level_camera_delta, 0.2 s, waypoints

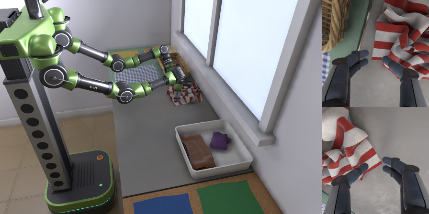R 110 925 1332, 0 100 2, -18 2 -98, 32, tips 0 -25 145, 12 24 147, -12 24 147. L 67 924 1554, 8 100 3, 47 -2 -88, 31, tips 0 25 146, 12 -23 147, -12 -23 147. Base. Camera 975, 0 60 80, 100 1 0

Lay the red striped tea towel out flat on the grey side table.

R500525499500500500499t500499500i500500500m500500500 L501525500496500507501t500500500i500500500m500500500 B500500500
